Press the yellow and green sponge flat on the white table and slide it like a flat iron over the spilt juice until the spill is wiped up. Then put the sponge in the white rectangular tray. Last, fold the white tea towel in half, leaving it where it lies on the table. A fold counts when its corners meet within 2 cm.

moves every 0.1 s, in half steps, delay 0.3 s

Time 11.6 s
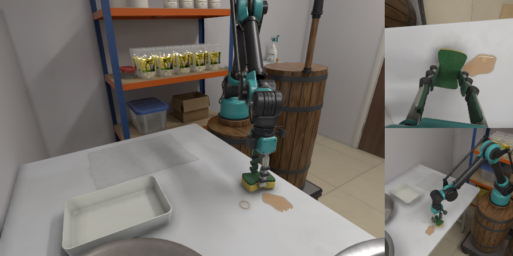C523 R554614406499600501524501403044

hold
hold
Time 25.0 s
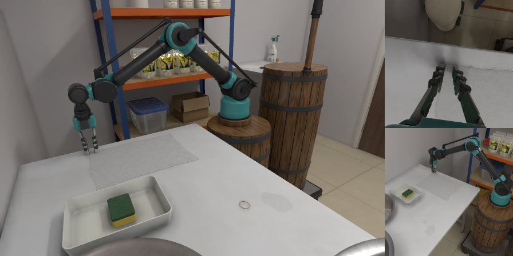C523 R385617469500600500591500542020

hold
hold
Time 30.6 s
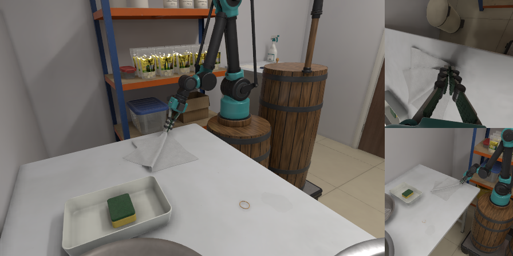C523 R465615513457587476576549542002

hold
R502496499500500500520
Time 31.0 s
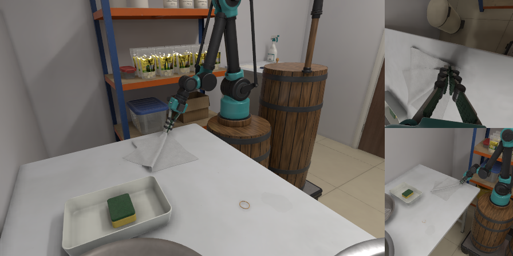C523 R465615513456587476576550542002

hold
hold
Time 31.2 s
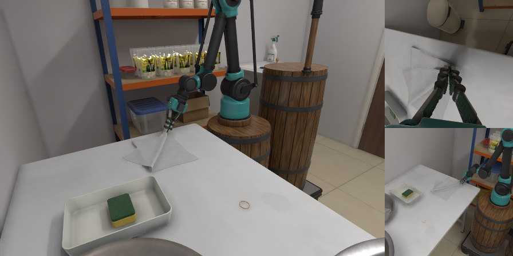C523 R465615513456587476576550542002

hold
R502494499
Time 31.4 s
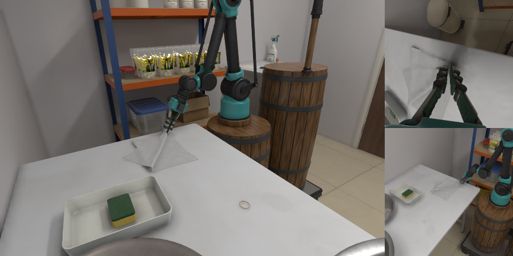C523 R465615513456587476576550542011

R504472501
R503448497499502498500
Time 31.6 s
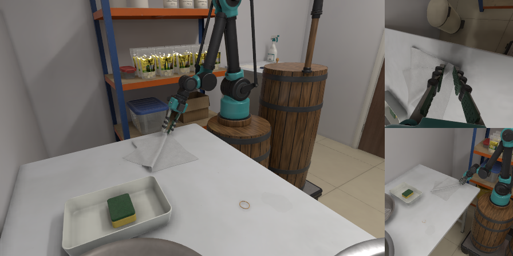C523 R465615513456587476576550542022

R491440480499514492500
R473444457499528485500
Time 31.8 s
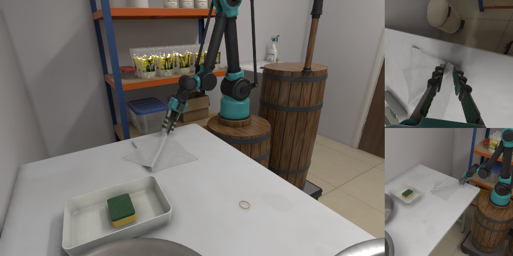C523 R465614513456587476576550542022

R453460429500542477500
R439478409500552470500
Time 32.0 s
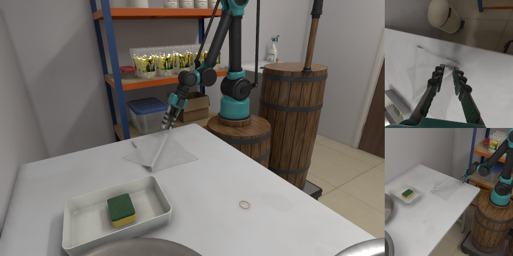C523 R465608512457588477578548541022

R432486401500554470500
R433488402500554470500
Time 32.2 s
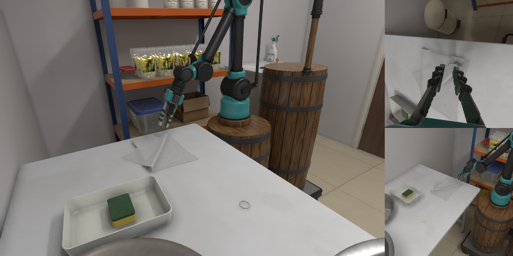C523 R462602507461591483585542530022

R434490404500554468500
R435492404500554468497
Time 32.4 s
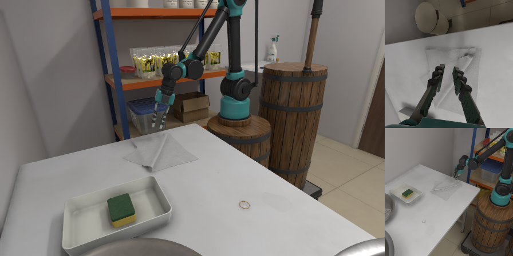C523 R454600496470595490594531512022

R439496409499552471500
R444500416500548475500
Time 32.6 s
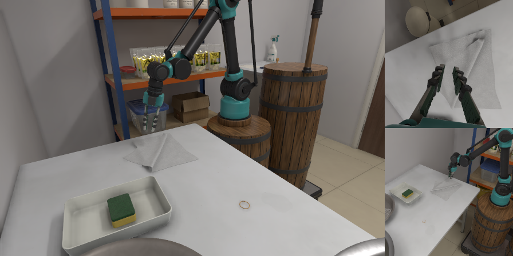C523 R447599485479598496598520492022

R447506425499540485500
R453512429499530496500
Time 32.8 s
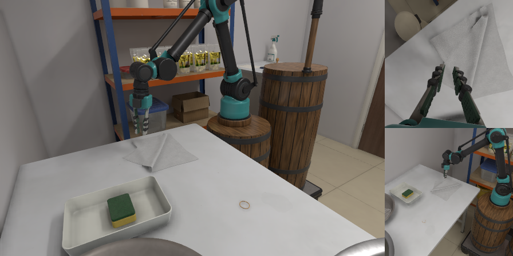C523 R440599475491600499596509472022

R464514443498520501500
R473514458499514503500
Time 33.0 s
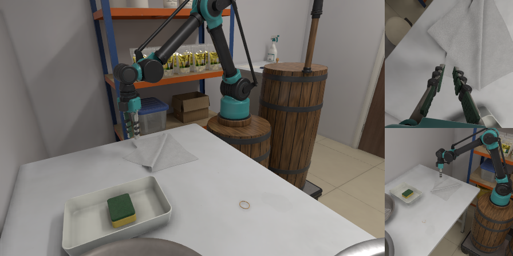C523 R433599466500600501590501456021

R487506479499508503500
R496500495
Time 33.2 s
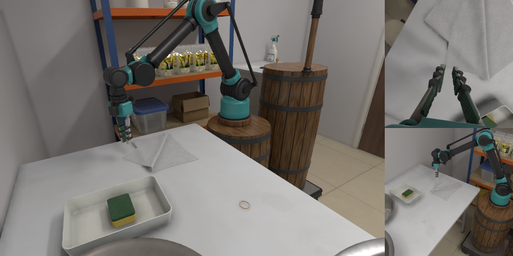C523 R428601458501600501585500447019

R501496502498500501500
hold
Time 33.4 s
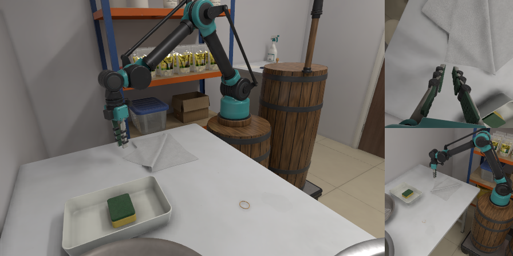C523 R426603455500600501582500443019

R503500501
R503516503500502500500
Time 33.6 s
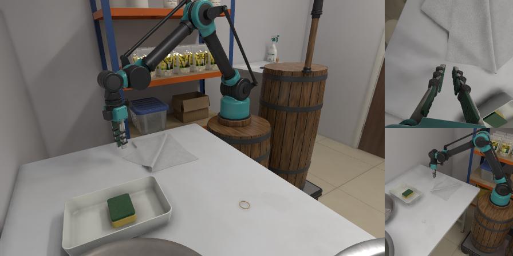C523 R425603454500600500582500443019

R506532504500506500500
R508542506498508501500
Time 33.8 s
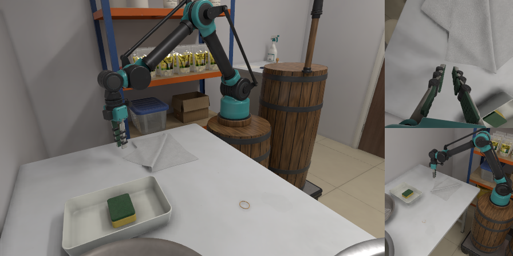C523 R425603454500600500582500443019

R509546508498508501500
R509540508500506500500
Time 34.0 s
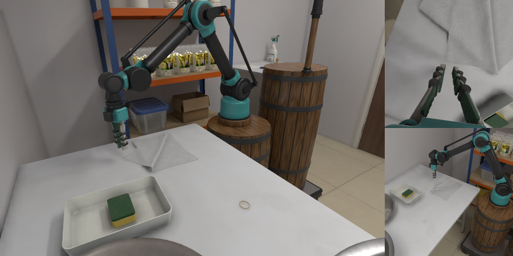C523 R426606455500600500581500442019

R506530504500506500500
R505518502
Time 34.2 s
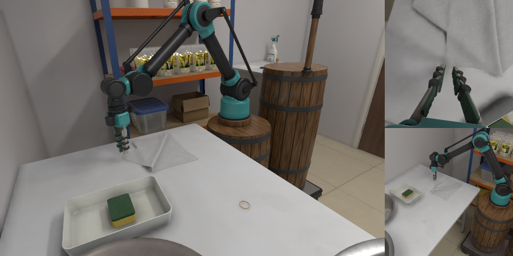C523 R427611455500600499579500439019

R503508501
R503502501
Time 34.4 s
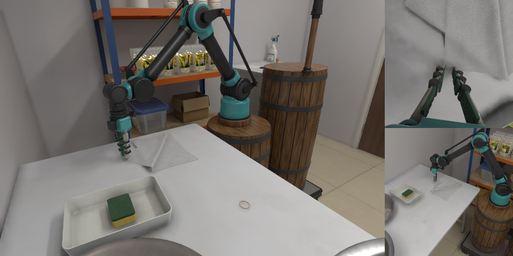C523 R427615456500600499578500437019

R503502501500500500496
hold
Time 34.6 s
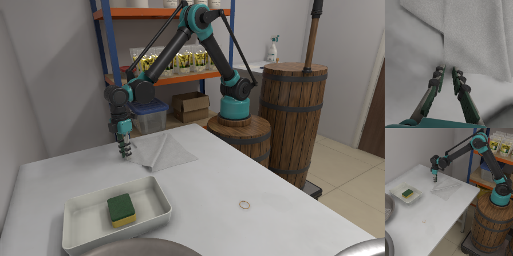C523 R427617456500600499577500436019

R504502499500500500490
R506502498500500500490
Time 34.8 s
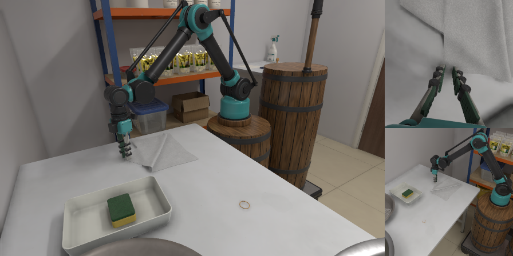C523 R428617456500600499577500436019

R506502498
hold
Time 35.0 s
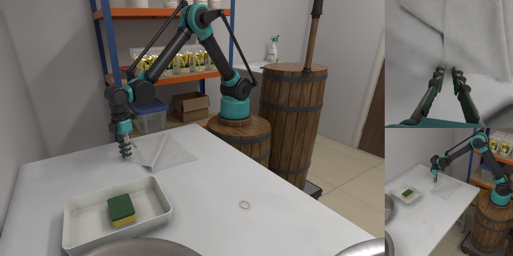C523 R428617456500600499577500436017

R505502496500500500497
R505502496
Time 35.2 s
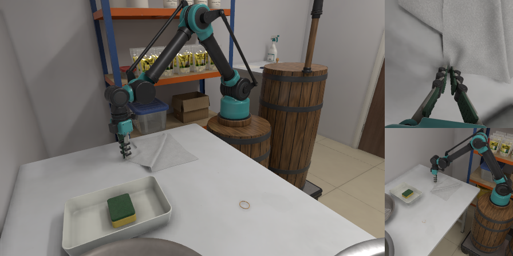C523 R428618456499600499577500436008

R506502498
R506502498
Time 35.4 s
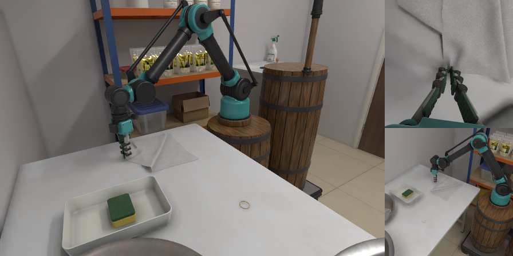C523 R428618456499600499577500436007

R507502496
hold
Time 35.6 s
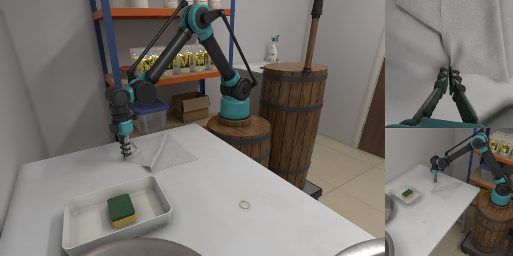C523 R429618455499600500577500436002

hold
hold
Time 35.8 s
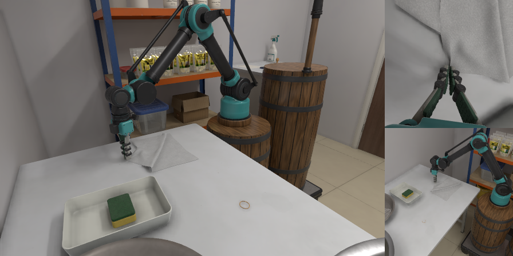C523 R429618455499600500577500436002

R523484499500490500500
R544464500500480500500
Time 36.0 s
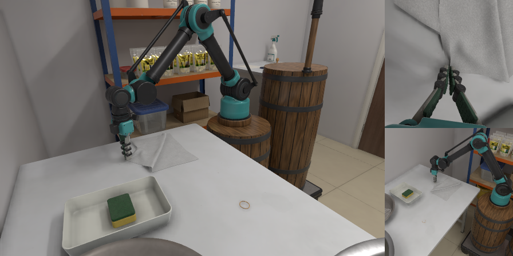C523 R429618455499600500577500436002

R557454500500474500500
R561456500498470501500
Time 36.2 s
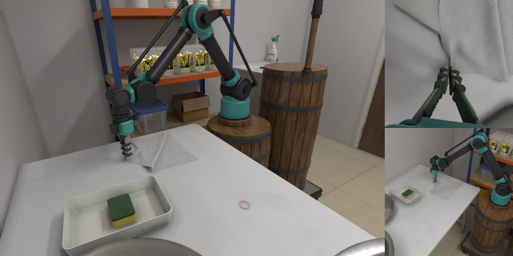C523 R430617454499600500578500437002

R568458500496466508500
R576458499494464515500
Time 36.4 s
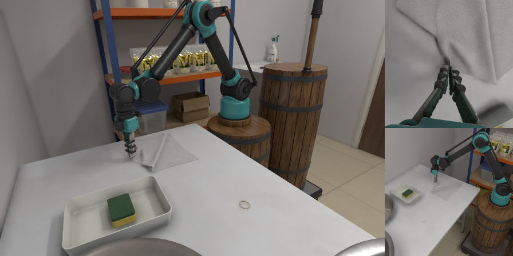C523 R435613454499600500583500444002

R582462499494462519500
R585468501494460521500
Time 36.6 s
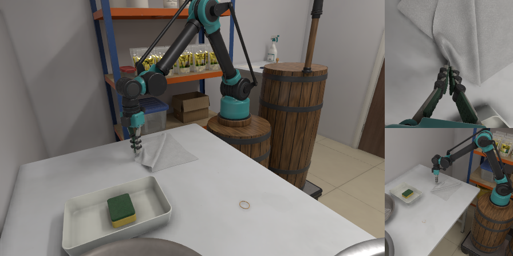C523 R442609454498600499589501455002

R587478500495460523500
R589486499496460525500
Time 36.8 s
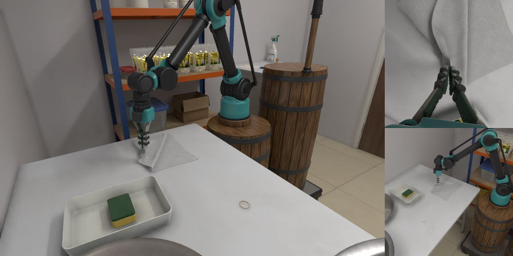C523 R451604454492600496594506467002

R589494501496460527500
R587502500497460528500
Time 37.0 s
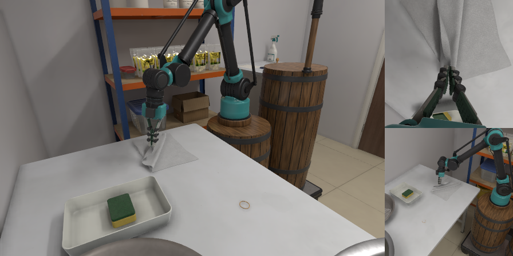C523 R460602454485599493597514482002

R584510499498458530500
R580514500500460530500
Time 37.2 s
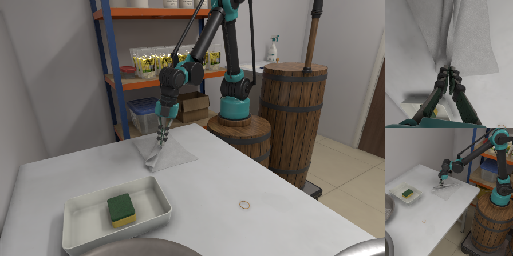C523 R470601453476596488597524497002

R570520501501468523500
R559526501505478513500
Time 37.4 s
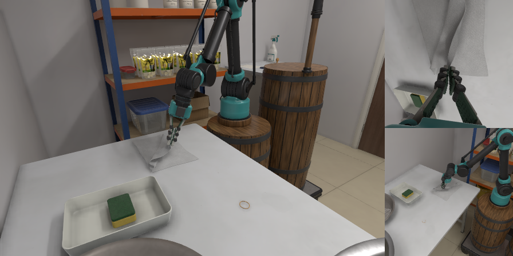C523 R479602453467593483593535512002

R550532498505480509500
R544534500507480508500
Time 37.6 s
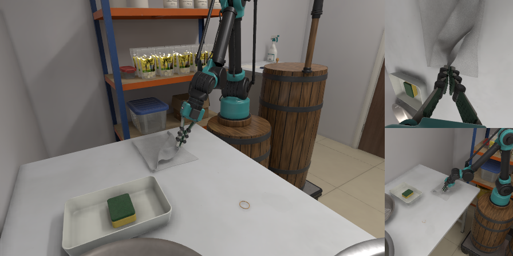C523 R488604453460589478586545525002

R534534501506486506500
R525530500505492502522
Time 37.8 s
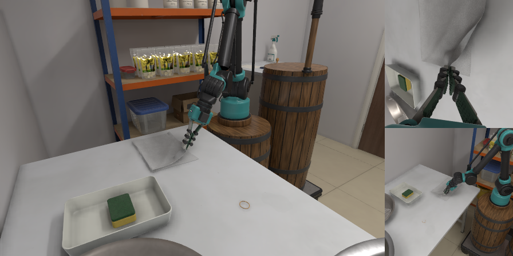C523 R494607453457587477581549532002

R513518500502496499500
R504504501
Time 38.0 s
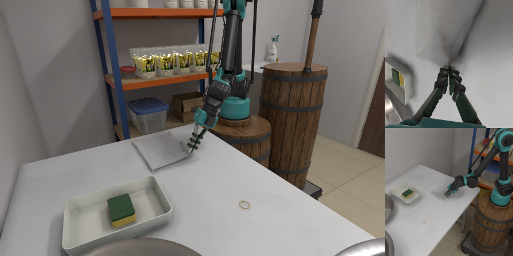C523 R498611453456586476577551539002

hold
hold
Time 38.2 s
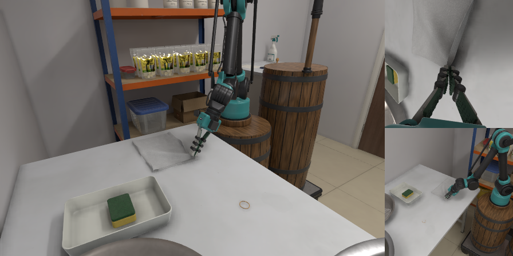C523 R501614453455586476575551541002

hold
hold
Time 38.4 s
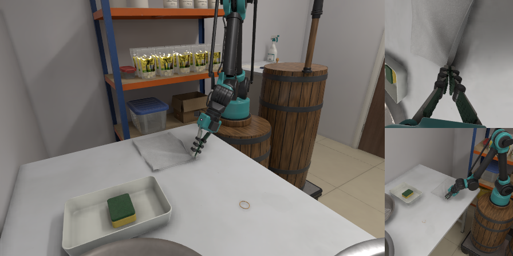C523 R501615453456586475576551542002

hold
hold
